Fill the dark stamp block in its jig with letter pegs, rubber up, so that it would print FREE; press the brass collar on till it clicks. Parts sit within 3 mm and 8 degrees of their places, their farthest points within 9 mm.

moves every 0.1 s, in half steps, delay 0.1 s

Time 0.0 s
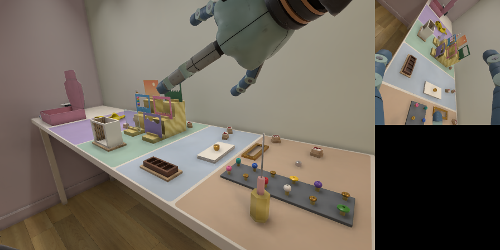C517 R504500333452535580573466559142t500418647i571541647m429541647e470427253

hold
B501501499
B502504496
B504508491
B507512486
B510515482
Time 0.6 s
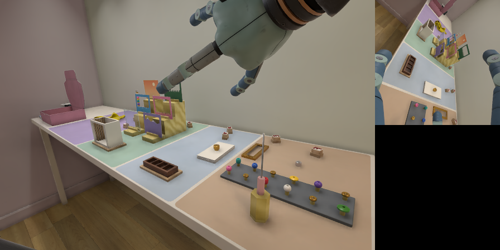C517 R504500334453535581574466558142t500418647i571541647m429541647e467427255

B512519478
B513522475
B515525471
B517527468
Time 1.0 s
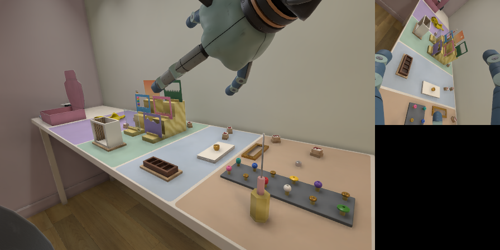C517 R502500338458535584577466553142t500418647i571541647m429541647e461427260

B519530465
B520532462
B521534461
B522535459
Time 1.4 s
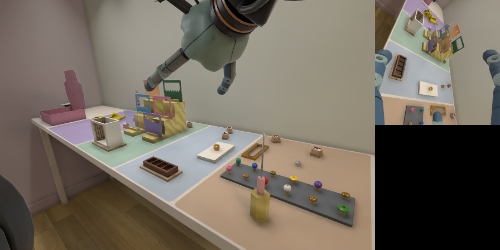C517 R498500345469535588583466543142t500418647i571541647m429541647e447427275

B523536458
B524536457
B524537455
B523537456
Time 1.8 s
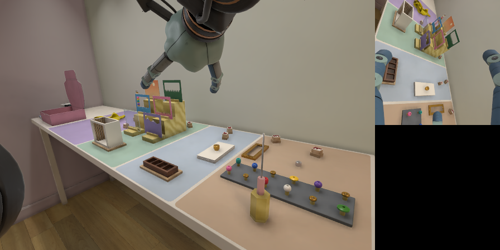C517 R495500354481535591588466532142t500418647i571541647m429541647e435427292

B524538456
B523536458
B522535459
B521533461
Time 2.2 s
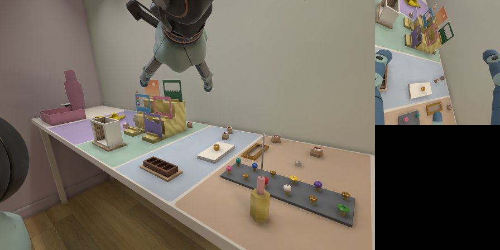C517 R493500364493536593592466520142t500418647i571541647m429541647e426427309

B520532463
B518529466
B517527468
B515523473
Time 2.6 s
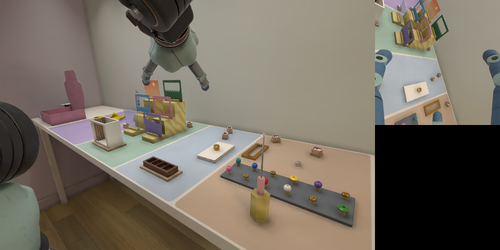C517 R493500371503535593593466510142t500418647i571541647m429541647e420427324

B512520477
B510517480
B508514484
B506510488
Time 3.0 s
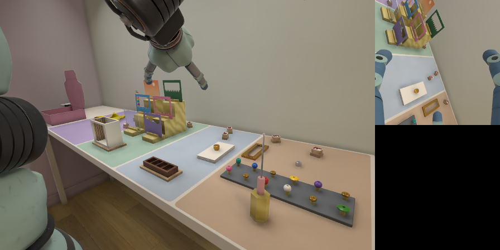C517 R493500376510535593594466503142t500418647i571541647m429541647e417427333

B504507492
hold
hold
hold
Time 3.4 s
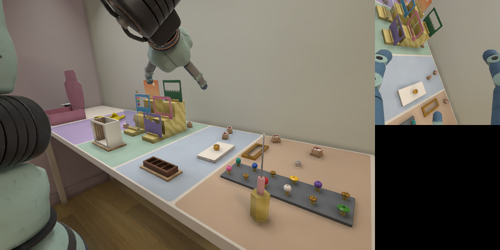C517 R493500378511536593594466502142t500418647i571541647m429541647e417427336

hold
hold
R505506506494502505500t500504500i496498500m504498500
R510512513487504512500t500512500i490494500m510494500
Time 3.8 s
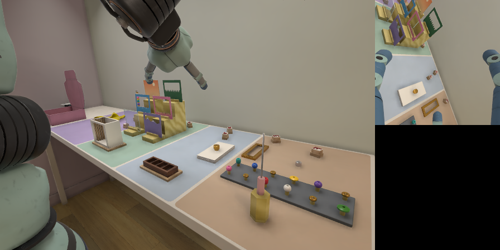C517 R493500378511536593594466502142t500418647i571541647m429541647e417427335

R521522524480508523500i490494500m510494500
R530534537474514535500t500510499i491495499m509495499
R544544555475524546500t500507500i491495500m509495500
R553546568480532553500t500506500i490495500m510495500
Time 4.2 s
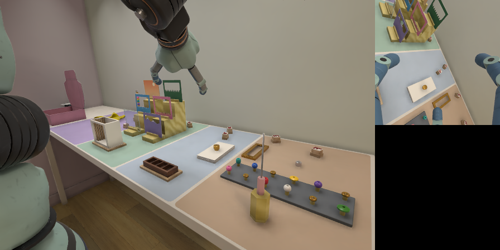C517 R499507384509553584599486498120t500431647i559534647m441534647e421426332

R560548577490540557500t500505500i490494500m510494500
R561548582502544559500t500506500i490494500m510494500
R563548588511548562500t500507500i490494500m510494500
R562548586516548558500t500508500i490494500m510494500
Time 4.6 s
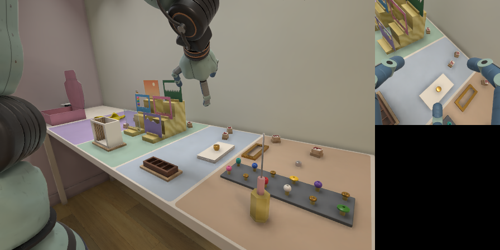C517 R511518402507561579591529469098t500439647i547527647m453527647e440429336

R562548586516548558500t500508500i490494500m510494500
R562548586513546558500t500509500i490494500m510494500
R564550585510546557500t500509500i490494500m510494500
R564554585506548555500t500509500i489494500m511494500
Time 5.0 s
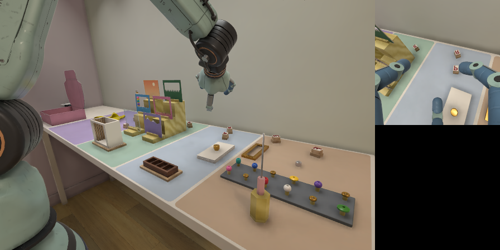C517 R524528421509558581554565447074t500449647i536521647m464521647e458437346

R558558581501546552500t500512500i490494500m510494500
R554564579496544548500t500512500i495497500m505497500
R550568573492540539500t500512500i496498500m504498500
R544568565491536532500t500506500
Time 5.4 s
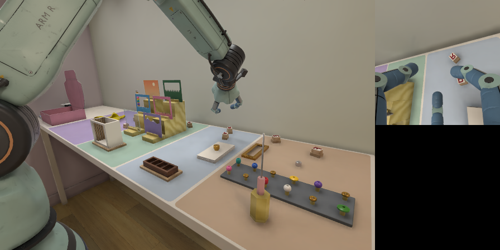C517 R537542438513564576507576435050t500462647i526515647m474515647e470449357

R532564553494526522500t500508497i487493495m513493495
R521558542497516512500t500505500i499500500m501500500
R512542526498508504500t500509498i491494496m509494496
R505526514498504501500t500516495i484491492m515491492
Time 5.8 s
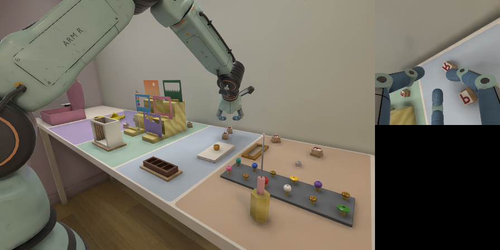C517 R542555449515569570486572432034t500471646i520512645m480512645e476459365

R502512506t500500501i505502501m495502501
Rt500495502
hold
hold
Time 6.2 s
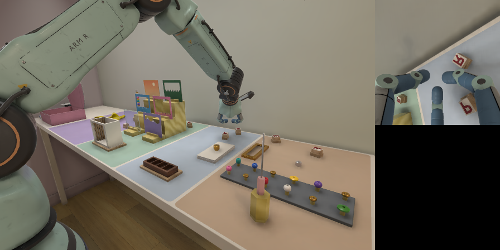C517 R543558450516570570485572432034t500474646i521512645m479512645e477460366

R500488500501502502500t500497500i503502501m497502501
R500478500502506506500
R502482499505528516500
R504496502508554524500i501501500m499501500
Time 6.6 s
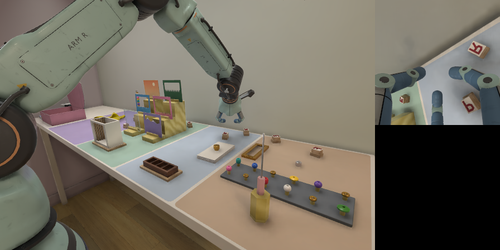C517 R543555450517569570479572434043t500470646i525514647m475514647e475458365

R510504507504570512500
R516506505494576499500
R514506499486572491500
R512504496480568487500
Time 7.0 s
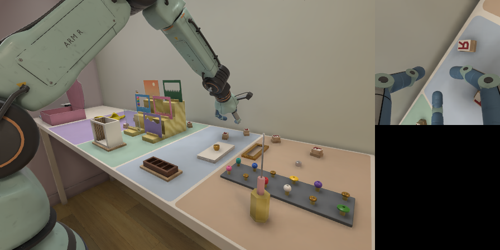C517 R546555451541570558448570452044t500470646i526515647m474515646e470456368

R512504496480568490500
R509508498482568496500
R511510504487564502500
R512512506495560506500
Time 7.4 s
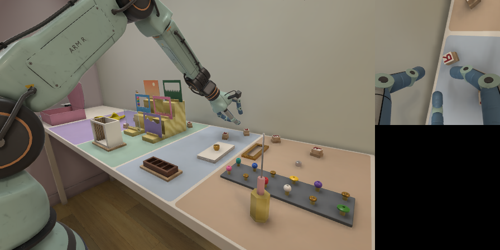C517 R549557449567573516431568477044t500470646i526515647m474515646e466464381

R509512508503548508500
R506512508508538507500
R505510506508526504500
R505510504506516501500
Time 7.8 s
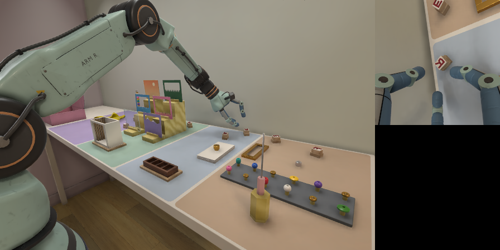C517 R551560450564577495424564503044t500470646i526515647m474515646e468474387

R504506502
R500502500500502500500
R500500500
hold
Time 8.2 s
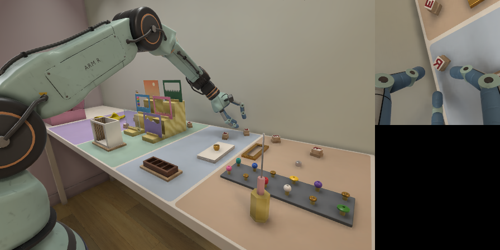C517 R551561450564577493424564508044t500470646i526515647m474515646e468475388

R500498500
R500488500
R502482499
R508494491500500493500
R514512485498500484500
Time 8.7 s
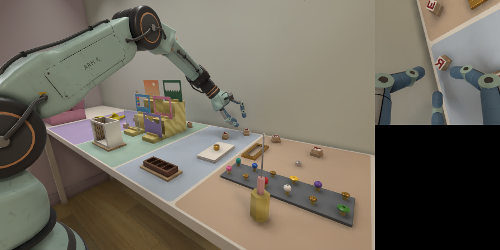C517 R552558450565576493424565508044t500470646i526515647m474515646e468474387

R512518489499502486500
R506514495500502490500
R503508498
R500502500499500498500
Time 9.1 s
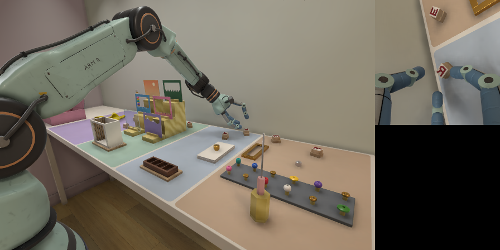C517 R554561448571570492431571508044t500470646i526515647m474515646e468475388

hold
R500500500
hold
hold
R509508498
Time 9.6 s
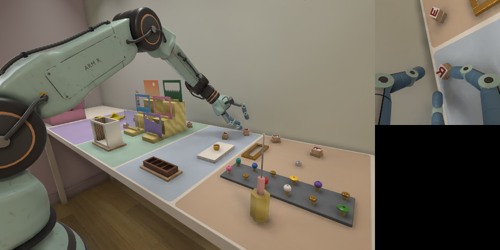C517 R554561448571570492431572508044t500470646i526515647m474515646e468475388

R518518497500502500500
R525526496
R526530498
R522524499
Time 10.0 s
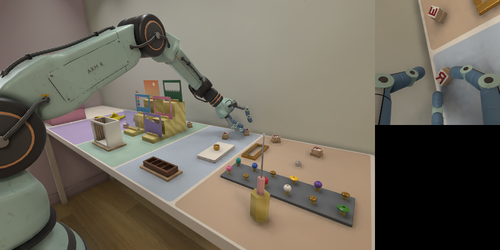C517 R559566447571570491431572509044t500470646i526515647m474515646e471481389

R516516498
R508508497
hold
hold
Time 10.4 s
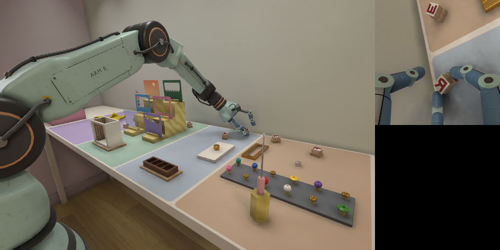C517 R561569447571570491431572509044t500470646i526515647m474515646e472483389

Rt500505500i495497500m505497500
Rt500511500i490494500m510494500
Rt500511500
Rt500502500i496498499m504498499
Rt500504498i492496496m508496496
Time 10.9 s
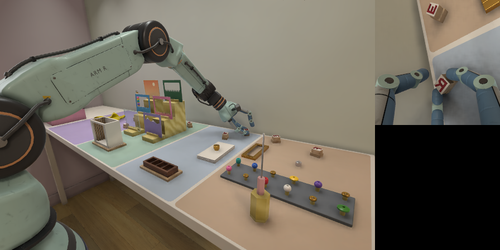C517 R561568447571570491431572509026t500480646i519510647m481510647e472483389

Rt500507497i488494494m512494494
Rt500509496i486493493m513493493
hold
Rm513496494
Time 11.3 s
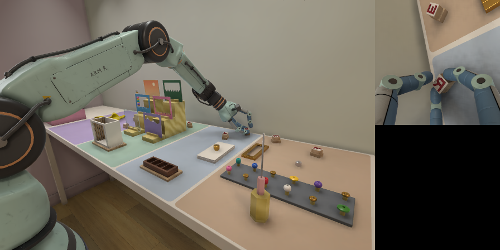C517 R561568447571570491431572509020t500486643i519507646m481506645e472483389

hold
hold
hold
hold
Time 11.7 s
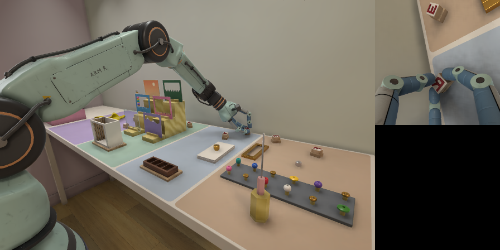C517 R561568447571570491431572509018t500487642i518506645m481505645e472483389

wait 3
R500486500
R499468498499498498500
R491442492494490495500
R481422482487478492500
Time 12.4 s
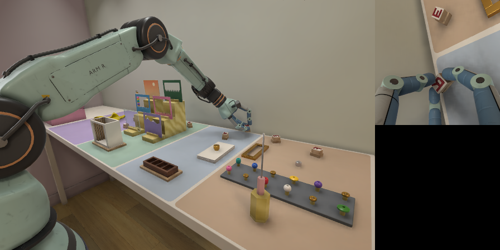C517 R560561446573568492432573505018t500487642i518506645m481505645e470477387

R467412470483464490500
R456416458480450490500
R444426449481438494500
R436438445484430502500
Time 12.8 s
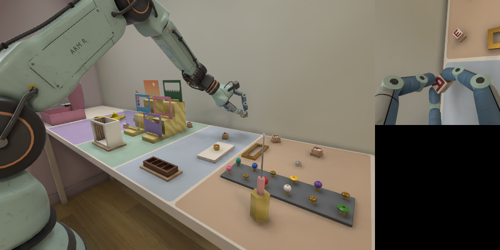C517 R552543438577563511442576472018t500487642i518506645m481505645e461453373

R435460446491430512500
R434476449496432518500
R436482455503434518500
R436484458511432514500
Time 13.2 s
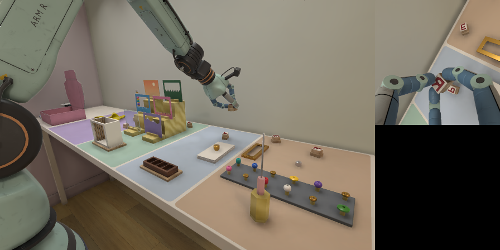C517 R537536429556570544457570443018t500487642i518506645m481505645e453437353

R427492450517430512500
R425498446519432508500
R422500439519430506500
R417508432518428504500
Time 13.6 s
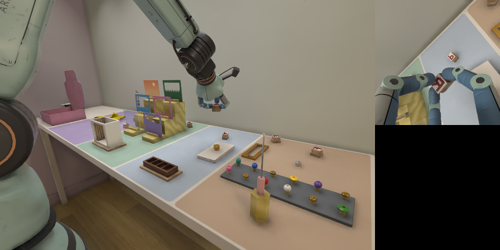C517 R519534417520565573485576436018t500487642i518506645m481505645e450433343

R414516425511428502500
R410526420503430500500
R412536419497430500500
R413542418494430499500
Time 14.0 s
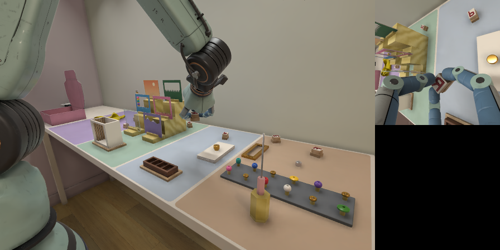C517 R498539400480562575518578440018t500487642i518506645m481505645e454434340

R416550418494430499500
R421558422497434500500
R440564437500446500500
R460566457500462500500
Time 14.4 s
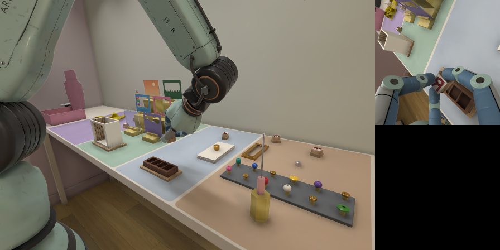C517 R480551383449564558544577454018t500487642i518506645m481505645e463438341

R479556476500478500500
R490540490
R498522497
hold
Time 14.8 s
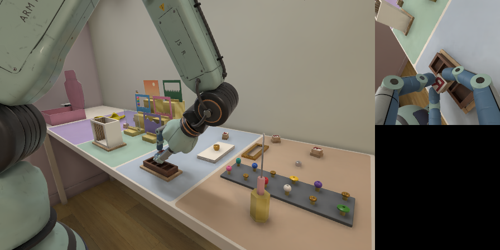C517 R476560379443563552548577459018t500487642i518506645m481505645e470443342

hold
R501500502
hold
R500500500500498500500
R500504500
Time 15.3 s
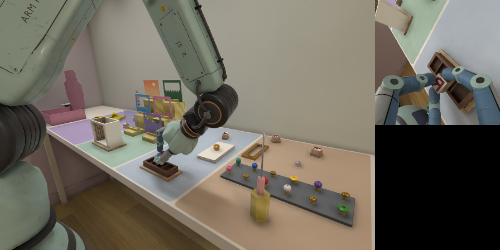C517 R477560379443564552549577459018t500487642i518506645m481505645e470443343

R501506502500498500500
R500508503499498498500
R498508501499498498500
R497508500500498500500
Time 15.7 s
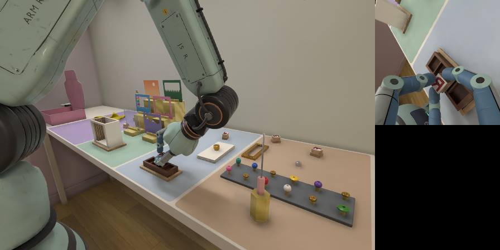C517 R476561379443564551550577459018t500487642i518506645m481505645e471444343

R499508498
R499506498
R499504498
hold
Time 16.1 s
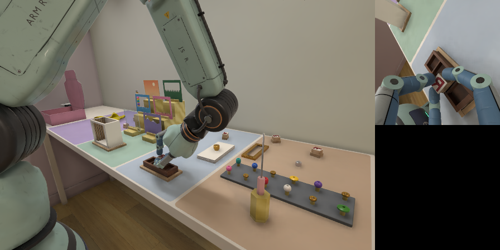C517 R476563379442564551550577460018t500487642i518506645m481505645e472445343

R500504500
R500504500
R500504500499500498500
R500504500494500495500
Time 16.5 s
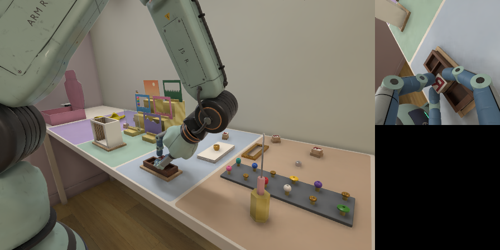C517 R476564379442564550550576460018t500487642i518506645m481505645e473445344

R498504501491500492500
R495504504489500488500
R495504504488500487500
R498504504492500489500
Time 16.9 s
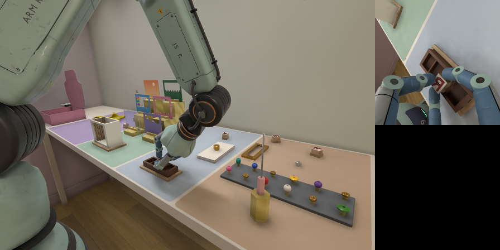C517 R476565379448573545556569454018t500487642i518506645m481505645e468442344

R498504501495500494500
hold
hold
R500498500i487496495m513497495
R500496500t500498501i490498496m510498496
